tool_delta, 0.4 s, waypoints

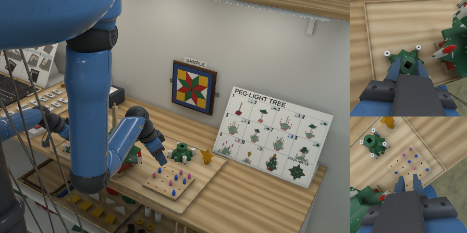R -18 850 1097, 36 91 20, 48 0 -88, 25. L -362 925 1316, 55 74 39, 58 0 -81, 42. Base. Camera 989, 2 52 85, 100 -4 0

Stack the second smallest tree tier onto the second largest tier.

L502499497500500500490 B500500500
